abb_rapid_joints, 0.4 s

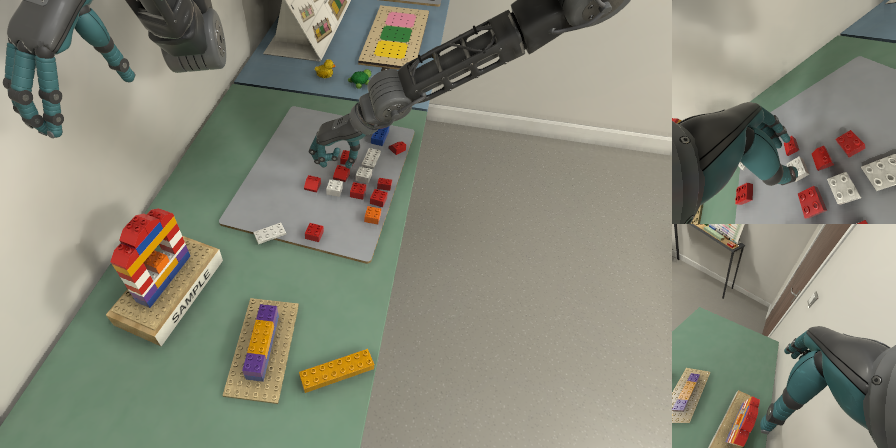R joints 5 -7 -31 142 -24 -115 14, 380 -85 475, 0 0 -100, 100 0 0, 96, tips 15 -12 123, 21 106 124, 4 106 125, -13 107 122. L joints -50 28 -45 110 -3 -24 -30, -32 20 89, 1 0 -100, -27 96 0, 39, tips 15 -20 124, 24 -74 125, 6 -74 126, -10 -40 66. Torso joints 624. Base. Camera 653 391 800, -56 -31 -77, -47 88 0
T_ROB_R: MoveAbsJ [5.2,-7.1,-31.3,142.0,-23.6,-115.0,14.0], vmax, fine, tool0;
T_ROB_R: g_MoveTo 96.0;
T_ROB_R: Set_thumb [14.9,-12.0,123.1];
T_ROB_R: Set_index [21.1,105.6,124.2];
T_ROB_R: Set_middle [3.9,106.3,125.3];
T_ROB_R: Set_ring [-12.6,106.7,121.6];
T_ROB_L: MoveAbsJ [-50.4,27.7,-45.0,109.8,-2.8,-23.7,-30.0], vmax, fine, tool0;
T_ROB_L: g_MoveTo 39.2;
T_ROB_L: Set_thumb [15.0,-19.6,124.3];
T_ROB_L: Set_index [23.8,-74.0,125.3];
T_ROB_L: Set_middle [5.8,-73.6,125.6];
T_ROB_L: Set_ring [-9.9,-40.4,66.2];
Set_torso [623.7];
Set_base [0.0,0.0,0.0];

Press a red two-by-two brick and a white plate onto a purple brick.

T_ROB_R: MoveAbsJ [5.3,-7.1,-31.3,142.0,-23.6,-114.9,14.0], vmax, fine, tool0;
T_ROB_L: MoveAbsJ [-59.0,21.0,-42.8,101.0,-12.9,-13.8,-30.2], vmax, fine, tool0;
T_ROB_L: g_MoveTo 39.1;
T_ROB_L: Set_thumb [14.9,-19.2,124.3];
T_ROB_L: Set_index [23.8,-73.8,125.3];
T_ROB_L: Set_middle [5.8,-73.8,125.1];
T_ROB_L: Set_ring [-10.0,-40.4,66.3];
Set_base [-0.2,-0.1,0.0];
